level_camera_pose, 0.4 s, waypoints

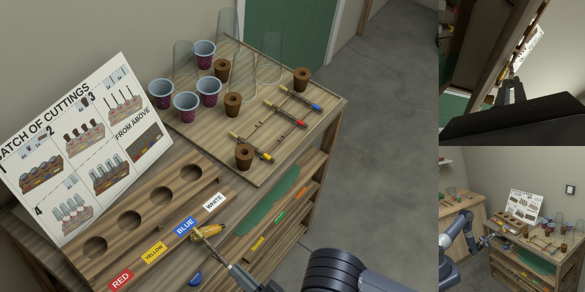R 47 1129 500, -72 -22 66, -39 -66 -64, 12. Base. Camera 1139, 1 79 61, 100 -1 0
R512782375428478566461434436012 B500500500

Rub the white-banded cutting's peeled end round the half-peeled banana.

R511784375428478566438476425000
